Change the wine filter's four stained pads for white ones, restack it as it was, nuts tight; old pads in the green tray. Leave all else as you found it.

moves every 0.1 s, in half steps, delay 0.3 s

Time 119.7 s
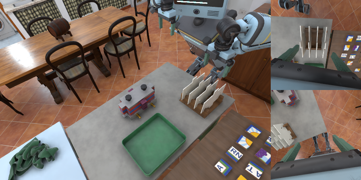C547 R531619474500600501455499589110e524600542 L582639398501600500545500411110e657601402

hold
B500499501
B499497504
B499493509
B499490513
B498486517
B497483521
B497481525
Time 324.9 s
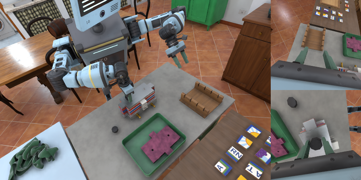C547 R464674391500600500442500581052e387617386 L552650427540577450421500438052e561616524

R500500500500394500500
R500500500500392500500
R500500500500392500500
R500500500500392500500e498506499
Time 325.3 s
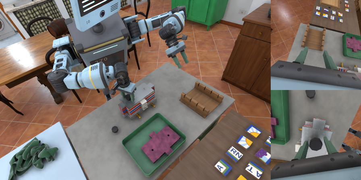C547 R464674391500600500405500530052e387618386 L552650427540577450421500438052e561616524

R500500500500390500500
R500500500500390500500e500502500
R500500500500390500500
R500500500498390499500
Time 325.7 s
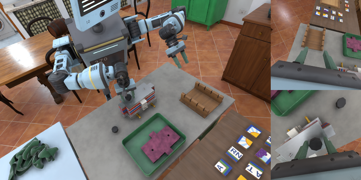C547 R464674391500600500413500451052e387621386 L552650427539577450421500438052e561616524

R500502500498392499500e498504499
R500500500499392502500
R500500500499390502500
R500500500500390500500e500502500
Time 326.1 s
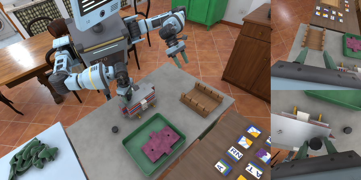C547 R464674391500600500478500402052e386621386 L552650427540577450421500438052e561616524

R500500500500392500500
R500498500500392500500
R500502500500392500500e498506499
R500500500498392499500
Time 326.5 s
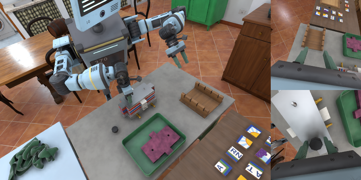C547 R464674391500600500557500418052e387622386 L552650427540577450421500438052e561616524

R500500500498390499500
R500498500500392500500e500498500
R500500500499390502500
R500500500499392502500
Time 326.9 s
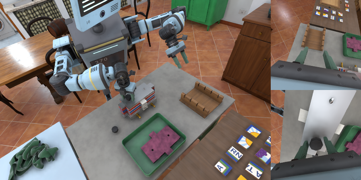C547 R464674391500600500599500485052e387624385 L552650427540577450421500438052e561616524

R499500502500392500500e500502500
R500500500500398500500
R500500500500408500476
R500502500500428500500
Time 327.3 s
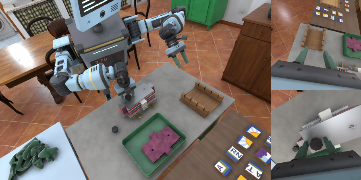C547 R464674391499600500578500563052e387624385 L552650427540577450421500438052e561616524

R500500500500452500500
R500500500500492500500e500496500
R500500500500530500500e500494500
R500500500500562500500
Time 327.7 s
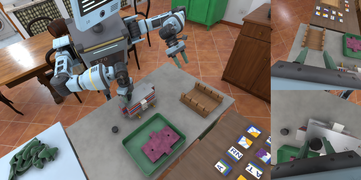C547 R464674391500600500527500596039e387625385 L552650427540577450421500438052e561616524

R500500500500584500500
R500500500500598500500e500496500
R500500500500606500500
R498500499500608500500e496496500
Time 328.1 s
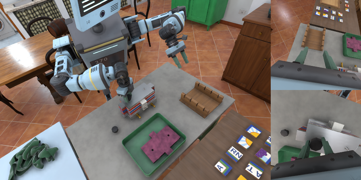C547 R464674391500600500553500584038e387624385 L552650427540577450421500438052e561616524

R498500499500610500500
R498500499500610500500e496496500
R498500499500610500500
R498500499500610500500e496496500
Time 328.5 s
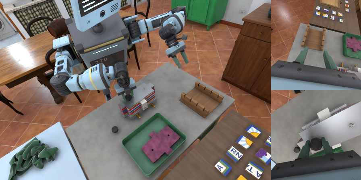C547 R464674391500600500598500521038e387624386 L552650427540577450421500438052e561616524

R498500499500610500500
R497500498500608500500e496492500
R497500498500610500500
R496500500500610500500
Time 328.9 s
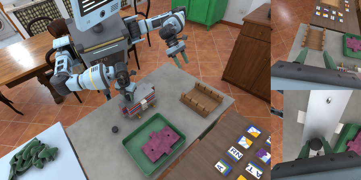C547 R464674391500600500581500442038e387623386 L552650427539577450421500438052e561616524

R496500500500610500500e496494500
R496500500500610500500
R496500500500610500500
R496500500500610500500e496494500
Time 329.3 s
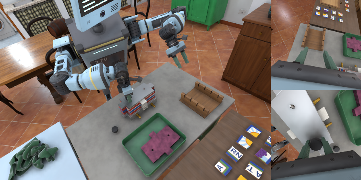C547 R465674391500600500513500401038e387622386 L552650427539577450421500438052e561616524

R496500502500610500500
R496500502500610500500
R496500502502610501500e497490501
R496500502502610501500
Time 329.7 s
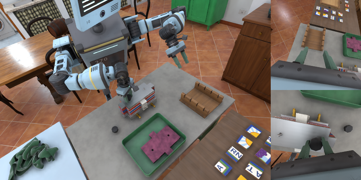C547 R464675391500600500435500424038e387621386 L552650427539577450421500438052e561616524

R496500502500608500500
R498500503501608498500e496494500
R498500503501608498500
R498500503501602498500
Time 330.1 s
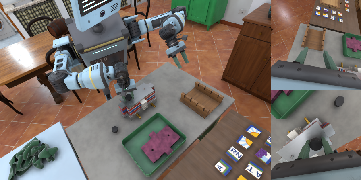C547 R464675391500600500400500496038e387619386 L552650427539577450421500438052e561616524

R499500502501592498500e496494500
R499500502501572498500
R499500502500552500500
R499500502500528500500
